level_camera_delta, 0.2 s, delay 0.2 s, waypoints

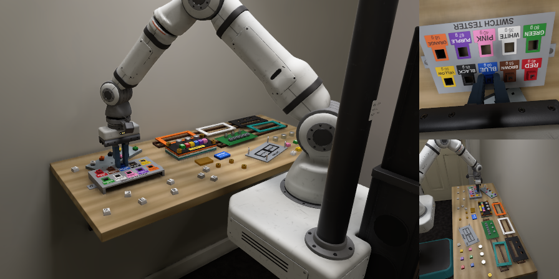R -256 464 936, 0 100 0, -79 0 -61, 14. Camera 498, 1 37 93, 100 -3 0

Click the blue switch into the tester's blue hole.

R500498500500502500515
